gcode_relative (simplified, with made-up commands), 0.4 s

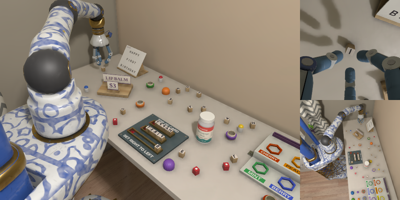R 643 266 790, -1 -1 -100, -55 -83 2, 27, tips 0 -22 147, 19 10 147, -19 11 147. Base. Camera -340 -463 1361, 75 34 -56, 42 -91 0

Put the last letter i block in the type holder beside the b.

G91 G1 X0.9 Y1.1 Z-1.7 A-0.1 B-0.2 C0.0 S26.6
